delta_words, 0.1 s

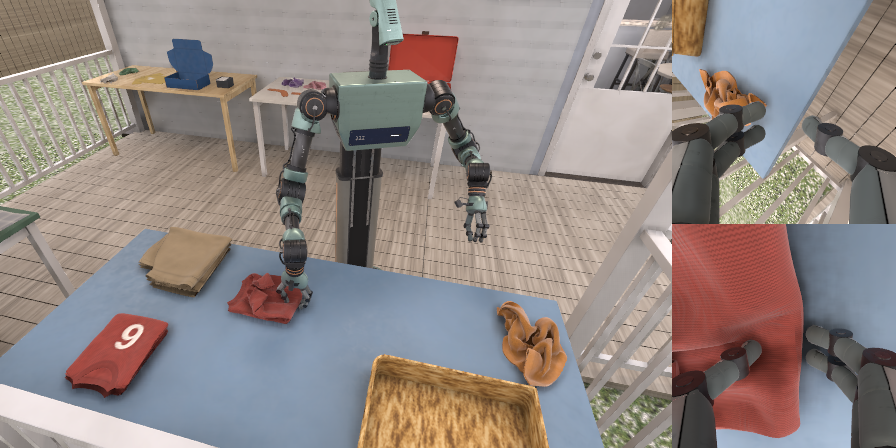R -134 961 849, -6 100 2, 98 7 -21, 39, tips 0 -29 145, 12 27 147, -12 27 146. L 504 799 1011, -5 80 -60, -17 59 79, 32, tips 0 25 145, 12 -24 147, -12 -24 147. Base. Camera 1761, 1 59 81, 100 -1 0

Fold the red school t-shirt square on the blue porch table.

R down 4 away 1 tipaway 0 open 1t500500500i500500500m500501501 L right 0 open 1t500500501i500500500m500500500 B500500500
